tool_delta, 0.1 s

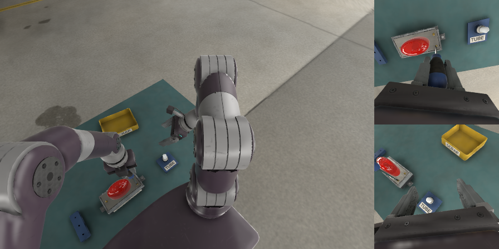R -102 682 429, -73 68 4, 5 -1 100, 85. L -223 671 253, 1 100 1, 95 -1 32, 30. Base. Camera 861, 0 82 58, 100 0 0

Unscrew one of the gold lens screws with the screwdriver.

R500500500 L499499503501501444491 B500500500
